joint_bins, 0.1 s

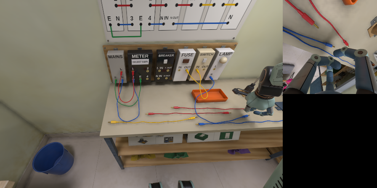R joints 39 13 101 -8 41 46, 385 -368 59, 7 -33 -94, 20 -92 34, 22, tips 0 20 113, 16 9 132, -16 9 133. Torso joints 106. Base. Camera 75 205 535, 70 -4 -72, -6 -100 0

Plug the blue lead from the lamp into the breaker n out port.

128 128 128 128 128 128 51 128 128 128 128 128 128 128 128 128 128 128 128 128
